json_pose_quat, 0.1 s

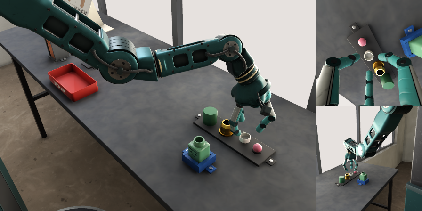R 626 -128 71, 0 0 -100, -76 64 0, 53, tips 0 -35 153, 30 17 152, -30 17 152. Base. Camera 206 -698 667, 23 77 -60, 94 -33 -6
{"arm": {"position": [0.626, -0.128, 0.071], "rotation": [0.001, 0.422, -0.907, 0.000], "gripper": 0.053, "thumb": [0.000, -0.035, 0.153], "index": [0.030, 0.017, 0.152], "middle": [-0.030, 0.017, 0.152]}, "base": [0.000, 0.000, 0.000]}

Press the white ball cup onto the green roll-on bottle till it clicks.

{"arm": {"position": [0.626, -0.128, 0.058], "gripper": 0.044, "thumb": [0.000, -0.030, 0.153], "index": [0.026, 0.015, 0.152], "middle": [-0.026, 0.015, 0.152]}}
